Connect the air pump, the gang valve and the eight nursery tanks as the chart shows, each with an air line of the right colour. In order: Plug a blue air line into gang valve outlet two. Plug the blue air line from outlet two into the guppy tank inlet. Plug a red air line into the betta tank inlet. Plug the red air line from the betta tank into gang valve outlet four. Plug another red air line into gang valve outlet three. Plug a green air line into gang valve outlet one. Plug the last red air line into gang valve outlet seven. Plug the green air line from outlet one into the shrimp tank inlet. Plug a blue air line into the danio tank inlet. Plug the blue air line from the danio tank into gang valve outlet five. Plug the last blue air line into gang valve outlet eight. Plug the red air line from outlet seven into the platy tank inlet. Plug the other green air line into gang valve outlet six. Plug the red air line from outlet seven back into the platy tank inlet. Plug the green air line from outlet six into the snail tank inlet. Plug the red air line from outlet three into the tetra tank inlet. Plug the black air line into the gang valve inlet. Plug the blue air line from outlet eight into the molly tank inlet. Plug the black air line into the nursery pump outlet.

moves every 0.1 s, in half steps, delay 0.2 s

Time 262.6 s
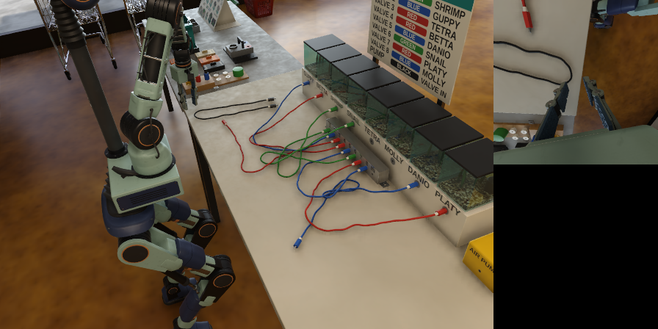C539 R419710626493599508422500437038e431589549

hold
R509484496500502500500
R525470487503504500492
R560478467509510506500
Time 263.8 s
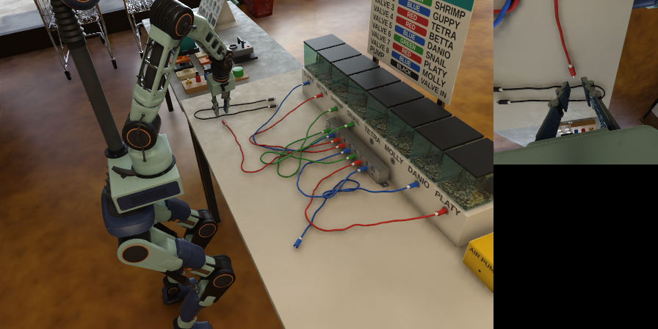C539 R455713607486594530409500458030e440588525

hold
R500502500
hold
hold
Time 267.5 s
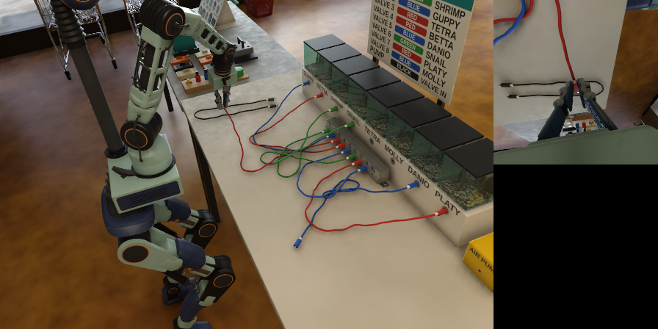C539 R455703605485594531409500458014e435585520

R540490469500510500500
R568482447500520500500
R589476432500530500500
R598476423500536500500
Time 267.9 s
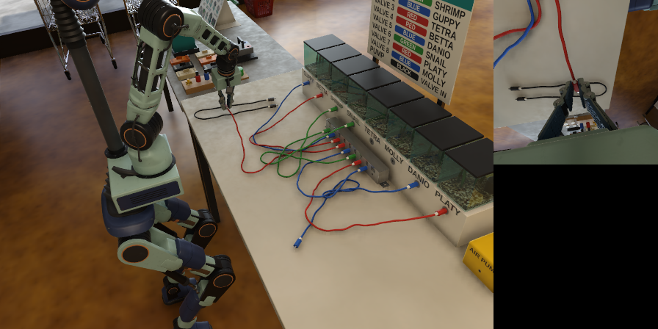C539 R461702600487594532407500463014e434585518

R599480422498540501500
R597486426497544500500
R596492424499546498500
R594496425499548498500
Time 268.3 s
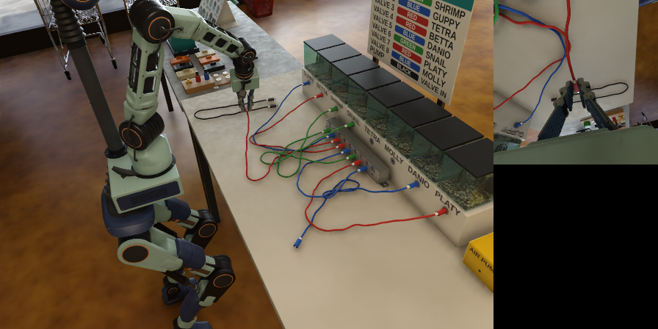C539 R482697584496594535400499490014e430583512

R595498427499550498500
R597498426499552498500e516508484
R597498426499552498500
R595500427499552498500
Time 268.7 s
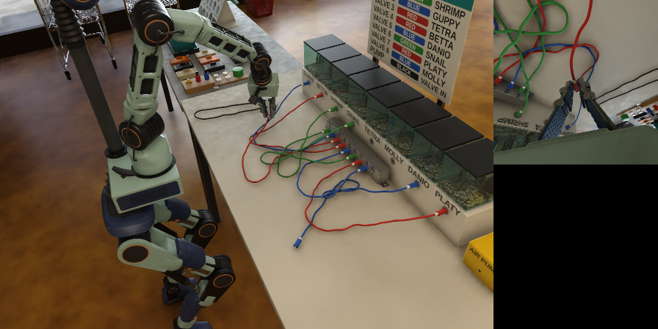C539 R503696567509594534404499527014e431584509

R594502428499552498500
R594502428499550498500
R598502428499550498500
R598504428499548498500
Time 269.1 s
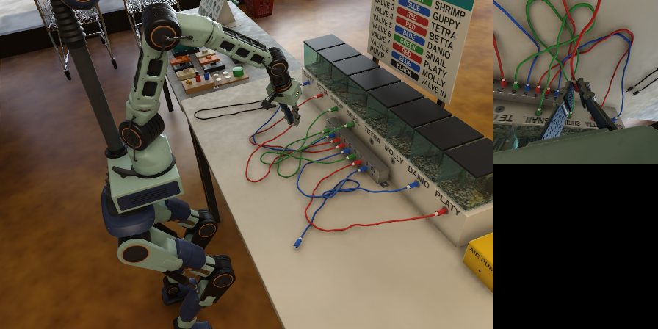C539 R523696551521594528421499561014e436586506

R600504426499546498500
R602506430499542498500
R606512435499538498500
R609520449499532498500
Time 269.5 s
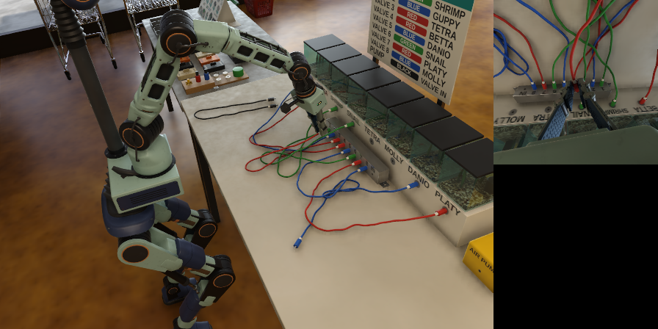C539 R544697534529594519447499585014e446592506

R604528467499526498500
R578526489
R544518503499504496500
R522506507
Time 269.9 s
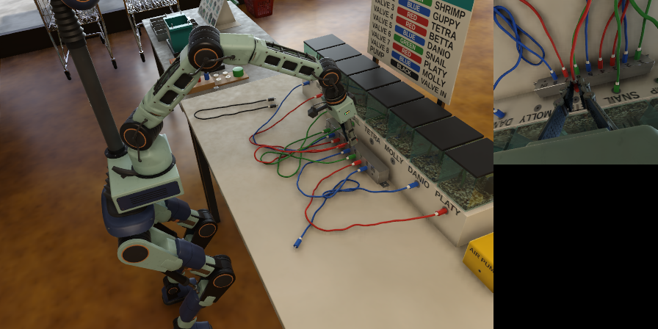C539 R567702524531594512467499595014e461604507

R509504506499500498500
R502502503
hold
R500500500
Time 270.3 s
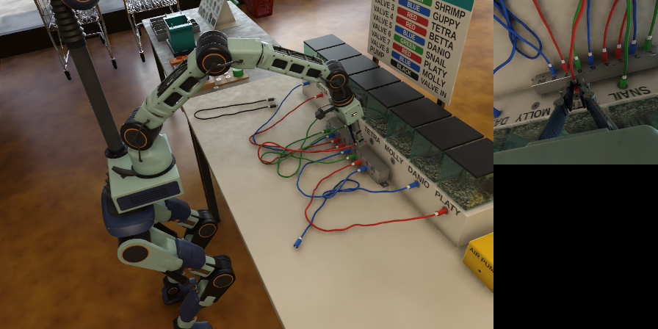C539 R571703525533594511468500595014e466608508

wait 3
R504500499
R508500497
R509502496
R510500497
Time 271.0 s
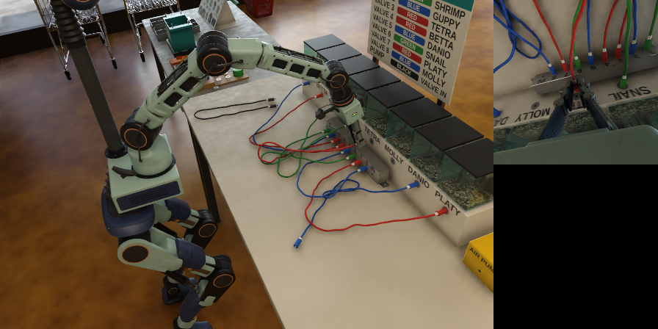C539 R571703525533594511468500595014e466609508

R510500497500502500500
R509500499
R509500499
R510502500
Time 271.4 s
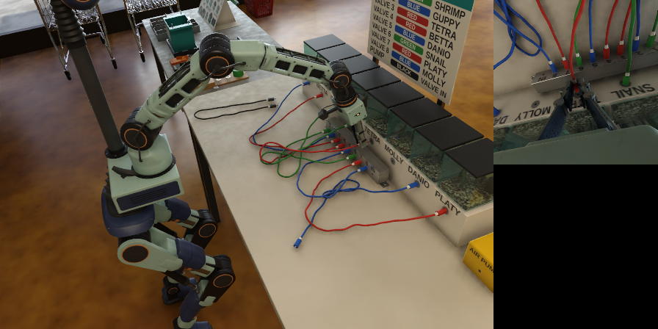C539 R573704524533594511469500595014e468610508

R512502504
R511500505
R513500505
R516500506
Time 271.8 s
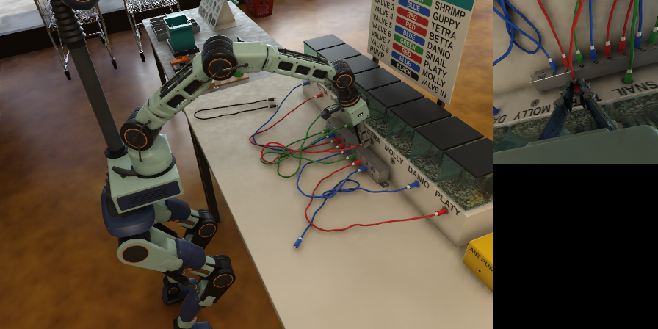C539 R575704524532594511469500595014e469612508

R517498507
R519498506
R523498508
R526498509
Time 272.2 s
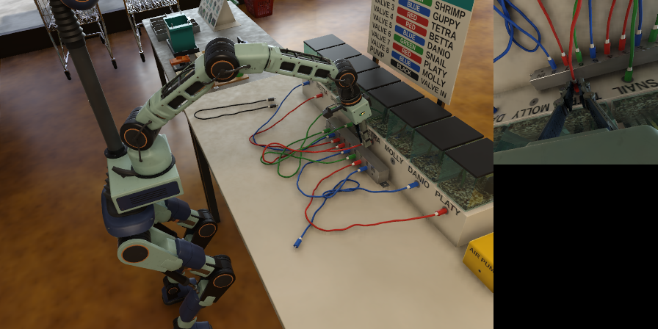C539 R576704524531595510469500595014e471614509

R523496508
R527496510
R503504500500500500500
hold
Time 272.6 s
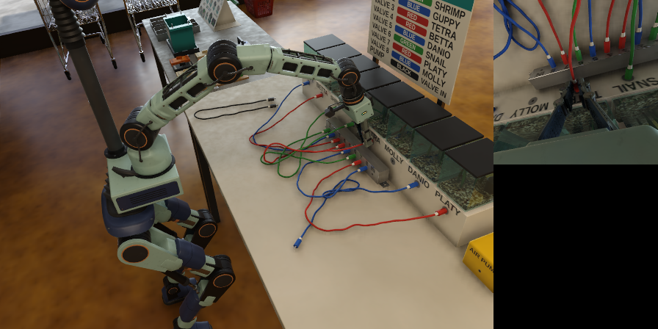C539 R578704525530595510469500595014e473616510

hold
hold
hold
hold
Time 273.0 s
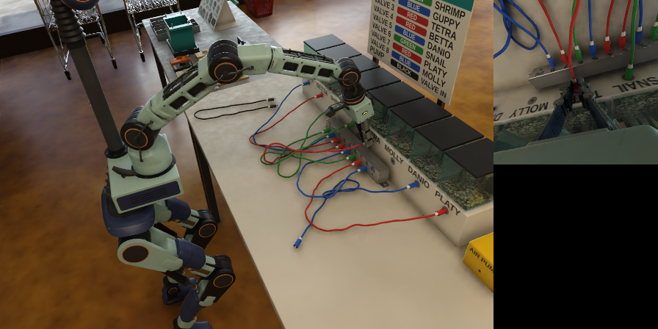C539 R578704525530595510469500595014e472616510

R500502500
R500502500500500500510
R499502498500500500508
hold
R500498500
R498496501
R490480500
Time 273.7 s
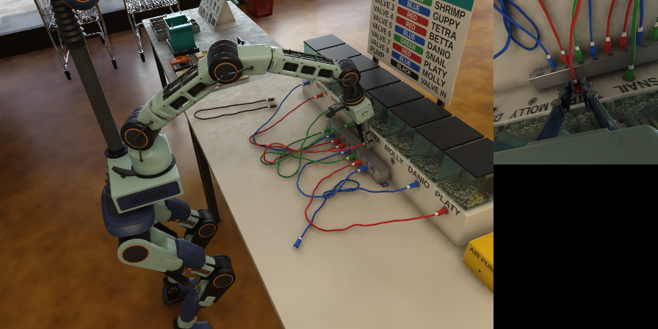C539 R578704524530595510469500595022e472616510

R478462503500500500508
R453452531500502500500
R433454565
R427468587500504500500
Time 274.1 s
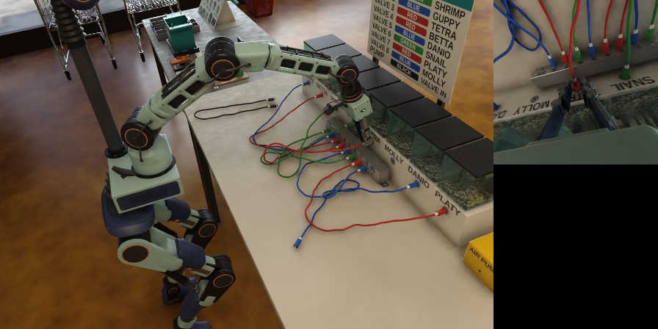C539 R576700525530595510469500595023e470612510

R429484597
R432494600501504502500
R431496603501506502500
R430498602500506500500
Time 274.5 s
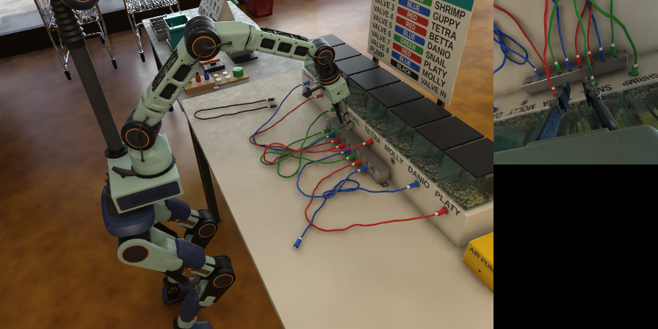C539 R561693542531595509471500596030e458599517

R429498604500506500500
R433498602500506500500
R431500603500506500500
R429502604500506500500
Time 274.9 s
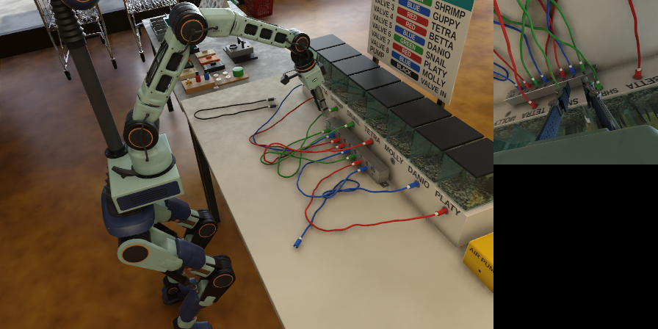C539 R546692565532594508476500597030e449593528

R430504602500506500500
R430510602500506500500
R431516603501506502500e487506544
R434524601501506502500e492512547
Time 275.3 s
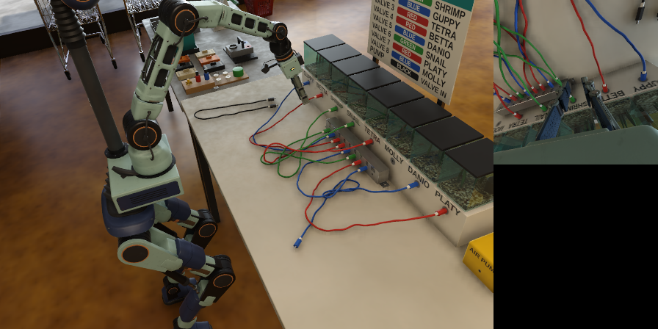C539 R531692587533594506481500598030e442591538

R435532598500506500500e492516555
R435544595500506500500
R439554590500504500500
R443564582502504499500
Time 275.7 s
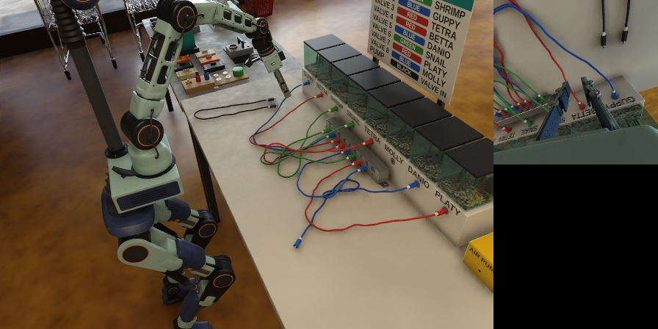C539 R517698610533594505485500599030e439593549

R452568571
R471556543
R487540516500500500500
R497520502
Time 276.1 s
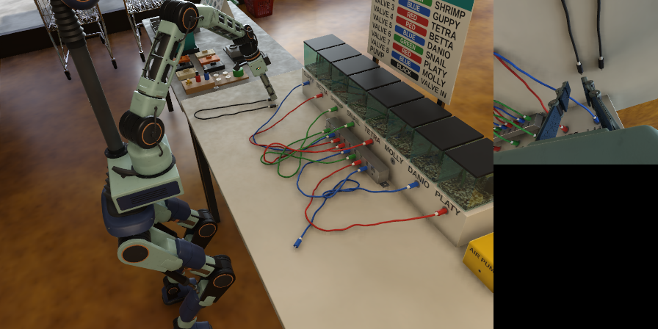C539 R505711628534594504489500599030e438600563

R500508500
R500502500
hold
hold
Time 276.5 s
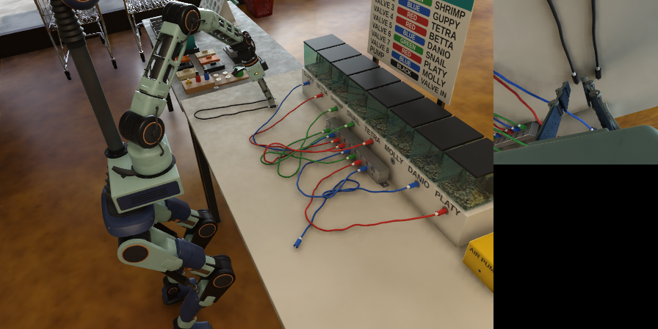C539 R503716630534594503489500599030e439603567

R500508500
R498516501502500499500
R498524501
R500524500
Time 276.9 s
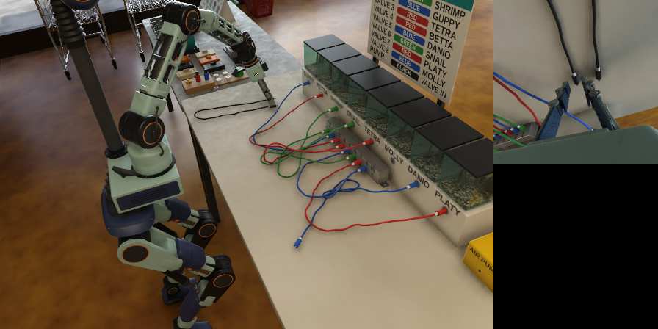C539 R503718630534594504489500599030e439603567

R500520500
R500514500
R500510500
R500508500
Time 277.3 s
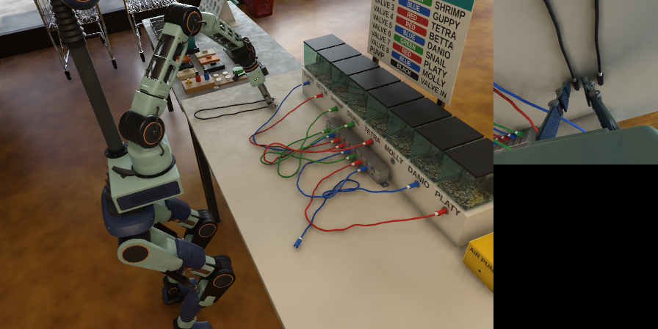C539 R503722631534594504489500599030e439605569

hold
hold
R500504500500500500490
R500504500500500500490
R500504500501500502490
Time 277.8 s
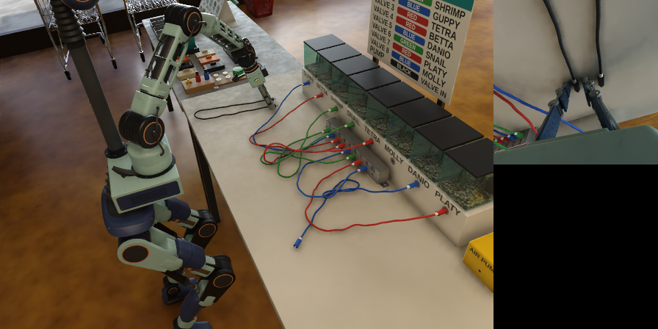C539 R503723631534594504489500599030e439605569

R500502500501500502480
R500502500500500500500
R500502503
hold
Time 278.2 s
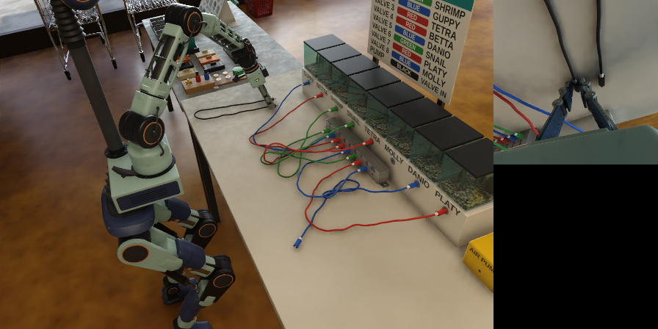C539 R503723630534594504489499599015e440605569

hold
R500500500
R500492500
R500480500
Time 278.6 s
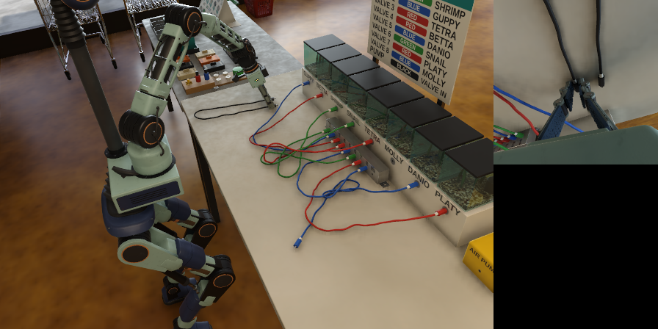C539 R503723630534594504489500599014e440605569

R500462500
R500448500
R500440500
R500440500
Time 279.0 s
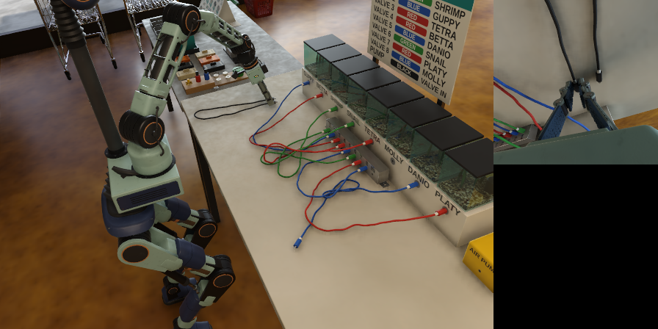C539 R503718631534594504489499599014e439603568

R501442502
R500444500
R502444499
R502444499
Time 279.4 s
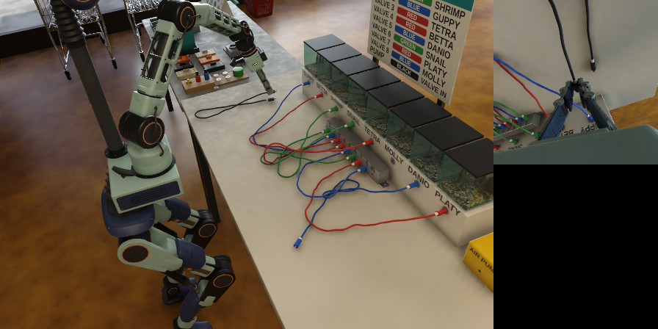C539 R503705631534594504489499599014e436599563

R500466500
hold
hold
hold
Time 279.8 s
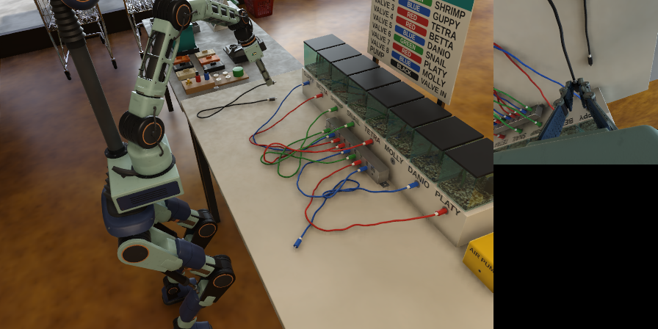C539 R503695630534594504489499599014e434596560

R509490481
R519478457
R533462425500498500500
R544452403500496500500
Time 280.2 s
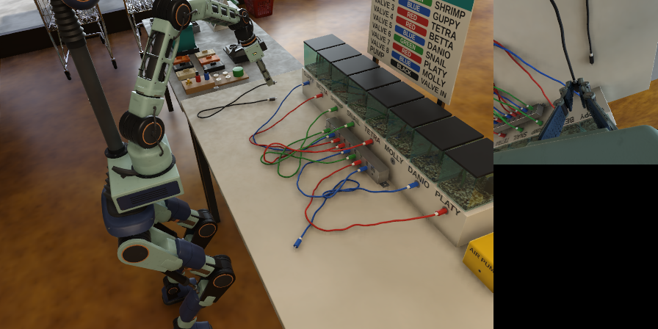C539 R504694628534594504489500599014e434595559

R548450392500496503500
R549456386498496501500
R551466385498496501500
R551472385498496501500
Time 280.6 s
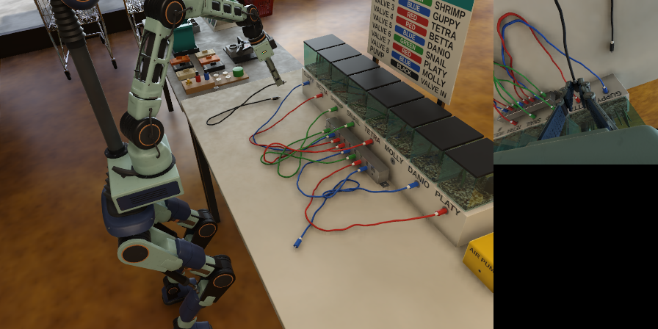C539 R513684607534594506486499599014e432588546

R553482381498496501500
R552490380500494500500
R552494380499494498500
R553496381497494500500
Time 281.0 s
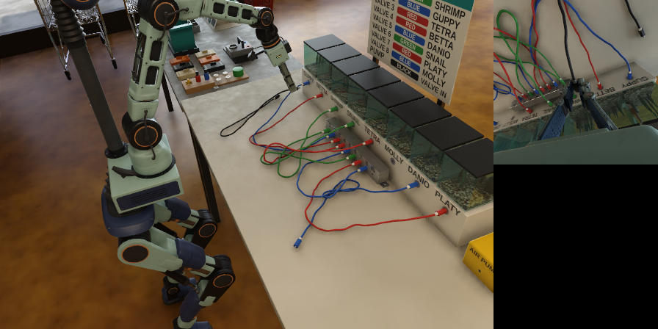C539 R524679581533594507482499598014e430585534

R553500381
R552506380500496500500
R552510380499494498500
R553518381499494498500e536514457
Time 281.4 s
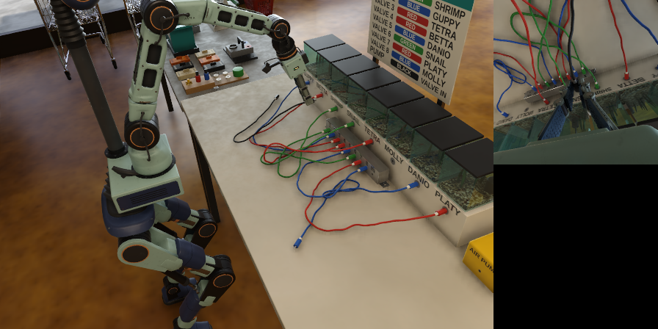C539 R535679555533594507478500598014e432584526

R551532385500494500500
R549546389500494500500
R546558396499494498500
R542570401
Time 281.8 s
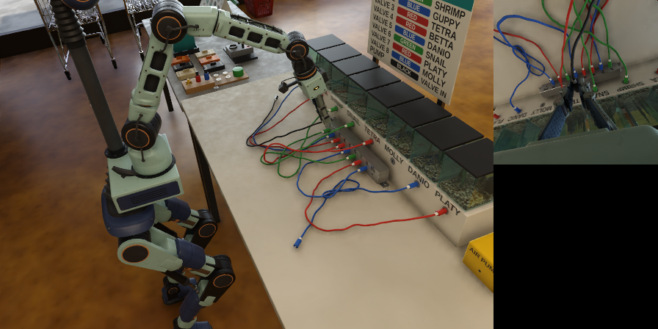C539 R546684529532594509473499596014e440587517

R543578405499496498500
R546584416
R551590434499496498500
R554588454
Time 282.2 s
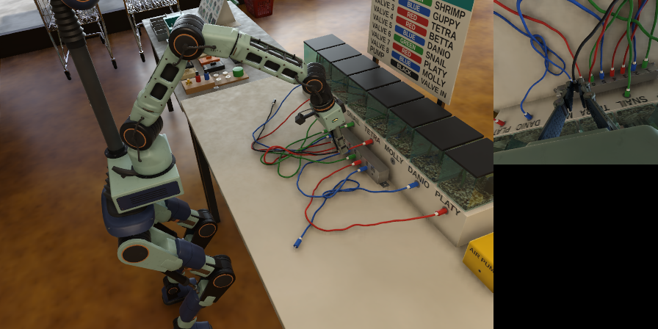C539 R555700508532594510470500595014e452595507

R543568474
R525540494
R512516504499500498500
R507508503
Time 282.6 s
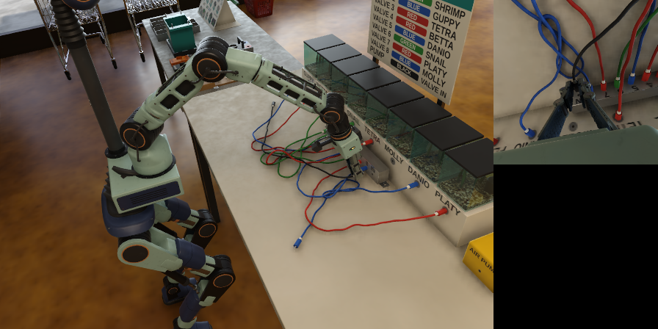C539 R565716499532594511469500595014e465609500

hold
hold
hold
hold
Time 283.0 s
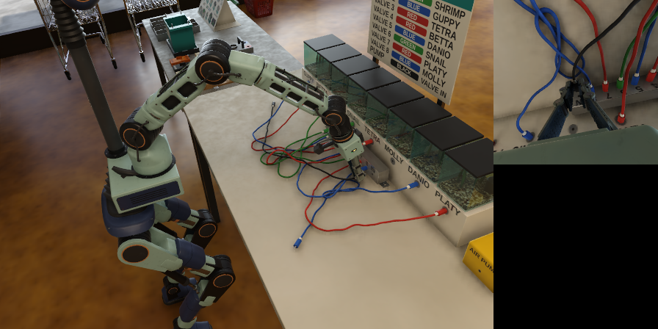C539 R566718499532594510469500595014e467611500

hold
R503500500
R507502503
R510504503
R508504501
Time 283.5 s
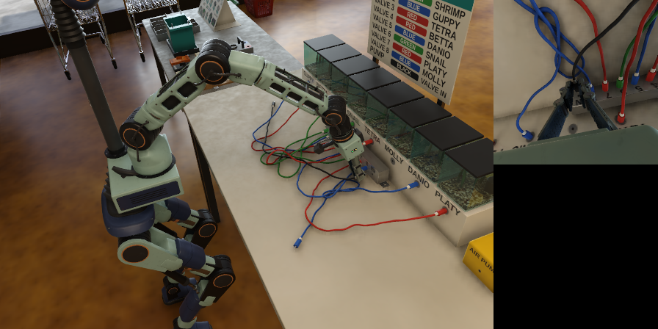C539 R566718499532594510469500595014e467611500

R508502501
R510502500500498500500
R510504500
R510504500
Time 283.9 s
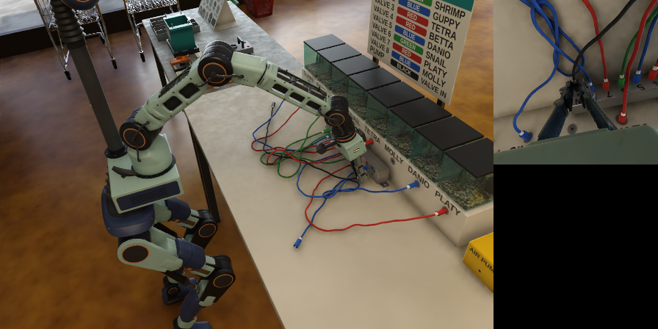C539 R568719500532594510468500595014e468612501

R510502503500500500500
R510500503
R511500505
R511500505
